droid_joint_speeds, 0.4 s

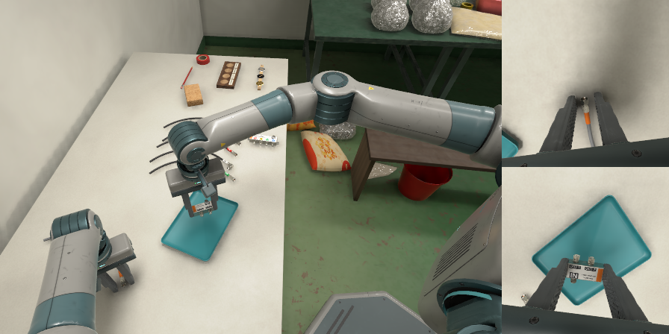R joints 89 -12 -91 59 -93 89 -81, 640 185 880, 4 -2 -100, 47 88 0, 54. L joints 95 51 -113 79 97 -73 7, 667 443 812, 0 0 -100, 34 94 0, 29. Torso joints 643. Camera 239 440 1584, 43 -49 -76, -75 -66 0

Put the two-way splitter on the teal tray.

[-0.03, 0.00, -0.02, 0.00, -0.02, -0.03, 0.00, 0.66, 0.06, 0.02, 0.02, 0.03, 0.01, -0.07, 0.01, 0.77, 0.000]
